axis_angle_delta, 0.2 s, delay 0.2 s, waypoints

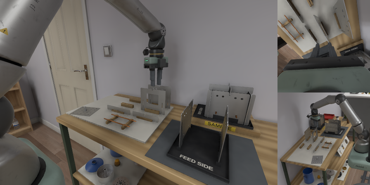R 576 -114 174, 0 0 -100, 93 -38 0, 29. Base. Camera 36 -361 304, 81 52 -29, 54 -84 -2

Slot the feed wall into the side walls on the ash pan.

position: 1.5 2.3 -0.7; rotation: 0.02 0.01 1.00 17.5
base: 0.0 -0.1 0.0
